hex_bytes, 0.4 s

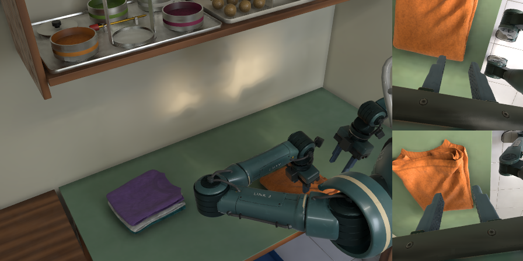R 426 943 1068, -30 95 1, 51 17 -84, 45. L 286 943 983, 15 95 27, 50 16 -85, 37. Base. Camera 1075, -2 59 80, 100 4 0

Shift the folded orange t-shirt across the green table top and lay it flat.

889859A048008008009667738559FD800800800A90800800800
